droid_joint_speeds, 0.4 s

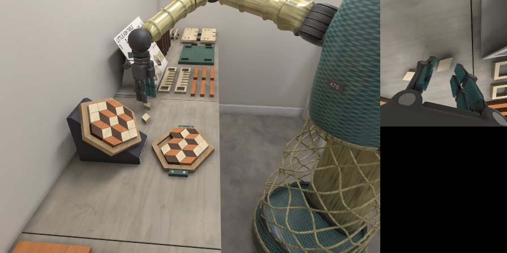R joints 116 68 51 104 96 74 -92, 687 -478 63, -1 1 -100, -83 -56 0, 45. Torso joints 601. Base. Camera 901 471 584, -33 -74 -58, -92 40 0

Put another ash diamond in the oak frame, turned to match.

[-0.01, 0.01, -0.01, 0.01, -0.03, -0.03, -0.02, 0.60, 0.000, 0.000, 0.000, 0.000]
